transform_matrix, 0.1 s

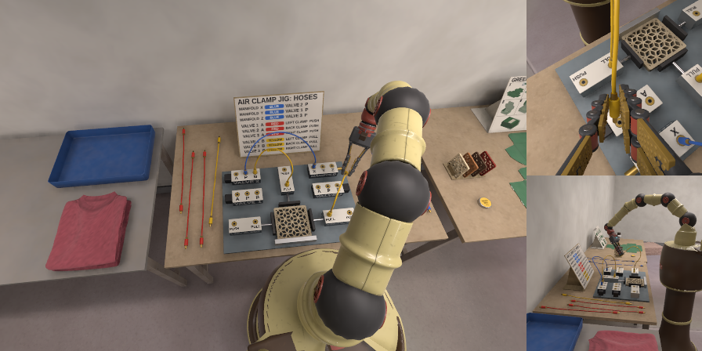R 478 -330 203, -45 42 -79, 68 73 -1, 15. Base. Camera 43 167 1109, 49 -14 -86, -29 -96 0
matrix: -0.574 0.682 -0.453 0.478 0.541 0.731 0.416 -0.330 0.615 -0.006 -0.789 0.203; gripper: 0.015
base: 0.000 0.000 0.000

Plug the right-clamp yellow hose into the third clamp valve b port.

matrix: -0.530 0.656 -0.538 0.470 0.460 0.755 0.467 -0.314 0.712 0.000 -0.702 0.161; gripper: 0.000
